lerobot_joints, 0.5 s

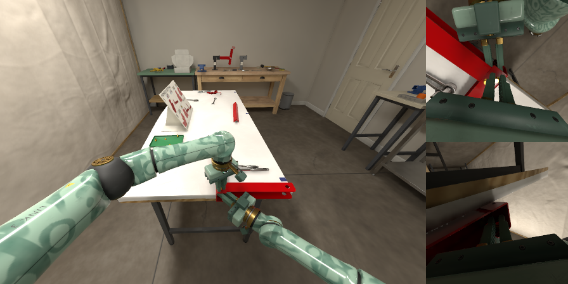R joints 29 32 -55 96 44 11 -16, 528 -35 37, 68 73 1, -73 68 -2, 10. L joints 87 2 -85 69 111 -108 129, 529 -30 70, 0 -1 -100, -47 88 -1, 10. Torso joints 279. Base. Head 0 35. Camera 179 0 531, 82 0 -57, 0 -100 0
{"right_j1.pos": 29.2, "right_j2.pos": 32.2, "right_j3.pos": -55.4, "right_j4.pos": 95.6, "right_j5.pos": 44.4, "right_j6.pos": 10.8, "right_j7.pos": -16.4, "right_grip.pos": 9, "left_j1.pos": 86.6, "left_j2.pos": 2.1, "left_j3.pos": -84.7, "left_j4.pos": 68.9, "left_j5.pos": 110.7, "left_j6.pos": -108.2, "left_j7.pos": 128.6, "left_grip.pos": 9, "t1.pos": 278.8, "forward.pos": 0.0, "left.pos": 0.0, "turn_left.pos": 0.0, "pan.pos": 0.1, "tilt.pos": 35.1}

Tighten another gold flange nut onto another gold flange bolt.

{"right_j1.pos": 29.0, "right_j2.pos": 32.1, "right_j3.pos": -55.1, "right_j4.pos": 95.8, "right_j5.pos": 44.4, "right_j6.pos": 10.6, "right_j7.pos": -16.6, "right_grip.pos": 0, "left_j1.pos": 83.7, "left_j2.pos": 2.3, "left_j3.pos": -79.9, "left_j4.pos": 69.7, "left_j5.pos": 109.0, "left_j6.pos": -113.5, "left_j7.pos": 89.0, "left_grip.pos": 0, "t1.pos": 278.3, "forward.pos": -0.1, "left.pos": 0.0, "turn_left.pos": 0.0, "pan.pos": 0.0, "tilt.pos": 35.1}
